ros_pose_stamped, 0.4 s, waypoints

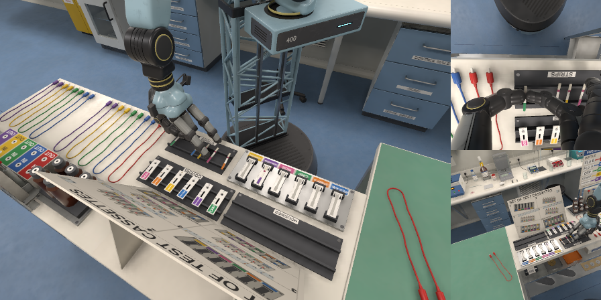R 262 -478 24, 6 4 -100, 82 57 7, 0, tips 0 -12 158, 30 116 164, 0 9 161, -30 116 164. Camera 818 -538 565, -62 22 -75, 40 92 -5
pose: {position: {x: 0.2621, y: -0.4778, z: 0.0243}, orientation: {x: 0.460, y: 0.887, z: 0.031, w: 0.018}}
gripper: {position: 0.0000}
thumb: {thumb_x: 0.0000, thumb_y: -0.0124, thumb_z: 0.1580}
index: {index_x: 0.0303, index_y: 0.1156, index_z: 0.1640}
middle: {middle_x: 0.0000, middle_y: 0.0088, middle_z: 0.1606}
ring: {ring_x: -0.0303, ring_y: 0.1161, ring_z: 0.1640}

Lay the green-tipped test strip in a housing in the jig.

pose: {position: {x: 0.3139, y: -0.4390, z: 0.0481}, orientation: {x: 0.460, y: 0.887, z: 0.030, w: 0.019}}
gripper: {position: 0.0006}
thumb: {thumb_x: 0.0000, thumb_y: -0.0111, thumb_z: 0.1576}
index: {index_x: 0.0303, index_y: 0.1152, index_z: 0.1643}
middle: {middle_x: 0.0000, middle_y: 0.0063, middle_z: 0.1594}
ring: {ring_x: -0.0303, ring_y: 0.1159, ring_z: 0.1640}
